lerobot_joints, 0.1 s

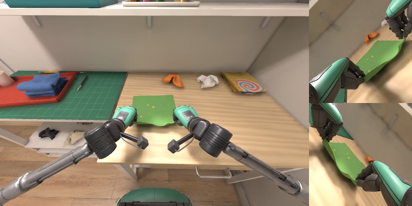R joints 21 49 -40 143 2 -70 43, 435 -103 56, 35 -1 -94, 88 34 33, 0, tips 15 45 124, 22 52 126, 5 49 126, -13 47 122, -28 49 109. L joints 24 47 -46 142 -4 -76 52, 436 98 52, 35 0 -94, -92 21 -34, 0, tips 14 -44 124, 23 -51 126, 3 -46 124, -12 -47 122, -27 -49 109. Torso joints 192. Base. Head 0 36. Camera 169 0 457, 68 0 -73, 0 -100 0
{"right_j1.pos": 20.6, "right_j2.pos": 48.9, "right_j3.pos": -40.1, "right_j4.pos": 143.1, "right_j5.pos": 1.9, "right_j6.pos": -70.4, "right_j7.pos": 42.8, "right_grip.pos": 0, "right_thumb_x.pos": 15.3, "right_thumb_y.pos": 45.0, "right_thumb_z.pos": 124.1, "right_index_x.pos": 22.1, "right_index_y.pos": 52.0, "right_index_z.pos": 126.2, "right_middle_x.pos": 5.4, "right_middle_y.pos": 49.3, "right_middle_z.pos": 125.8, "right_ring_x.pos": -12.5, "right_ring_y.pos": 46.9, "right_ring_z.pos": 122.0, "right_little_x.pos": -27.5, "right_little_y.pos": 49.2, "right_little_z.pos": 108.7, "left_j1.pos": 24.3, "left_j2.pos": 47.1, "left_j3.pos": -45.9, "left_j4.pos": 142.1, "left_j5.pos": -3.6, "left_j6.pos": -75.7, "left_j7.pos": 52.2, "left_grip.pos": 0, "left_thumb_x.pos": 14.0, "left_thumb_y.pos": -44.2, "left_thumb_z.pos": 123.7, "left_index_x.pos": 23.0, "left_index_y.pos": -51.3, "left_index_z.pos": 126.0, "left_middle_x.pos": 2.7, "left_middle_y.pos": -45.5, "left_middle_z.pos": 124.5, "left_ring_x.pos": -12.2, "left_ring_y.pos": -46.8, "left_ring_z.pos": 121.8, "left_little_x.pos": -27.2, "left_little_y.pos": -49.2, "left_little_z.pos": 109.0, "t1.pos": 191.6, "forward.pos": 0.0, "left.pos": 0.0, "turn_left.pos": 0.0, "pan.pos": 0.0, "tilt.pos": 36.0}

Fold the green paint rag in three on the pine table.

{"right_j1.pos": 20.6, "right_j2.pos": 48.9, "right_j3.pos": -40.1, "right_j4.pos": 143.1, "right_j5.pos": 2.0, "right_j6.pos": -70.4, "right_j7.pos": 42.7, "right_grip.pos": 0, "right_thumb_x.pos": 19.3, "right_thumb_y.pos": 74.9, "right_thumb_z.pos": 108.4, "right_index_x.pos": 19.2, "right_index_y.pos": 33.8, "right_index_z.pos": 118.0, "right_middle_x.pos": 5.1, "right_middle_y.pos": 39.1, "right_middle_z.pos": 120.2, "right_ring_x.pos": -12.5, "right_ring_y.pos": 47.6, "right_ring_z.pos": 122.0, "right_little_x.pos": -27.7, "right_little_y.pos": 49.5, "right_little_z.pos": 108.7, "left_j1.pos": 24.4, "left_j2.pos": 47.1, "left_j3.pos": -45.9, "left_j4.pos": 142.0, "left_j5.pos": -3.5, "left_j6.pos": -75.7, "left_j7.pos": 52.1, "left_grip.pos": 0, "left_thumb_x.pos": 19.0, "left_thumb_y.pos": -73.2, "left_thumb_z.pos": 108.5, "left_index_x.pos": 18.4, "left_index_y.pos": -30.8, "left_index_z.pos": 115.9, "left_middle_x.pos": 4.6, "left_middle_y.pos": -38.6, "left_middle_z.pos": 120.4, "left_ring_x.pos": -12.2, "left_ring_y.pos": -46.9, "left_ring_z.pos": 121.9, "left_little_x.pos": -27.1, "left_little_y.pos": -49.2, "left_little_z.pos": 109.0, "t1.pos": 191.6, "forward.pos": 0.0, "left.pos": 0.1, "turn_left.pos": 0.0, "pan.pos": 0.1, "tilt.pos": 36.0}
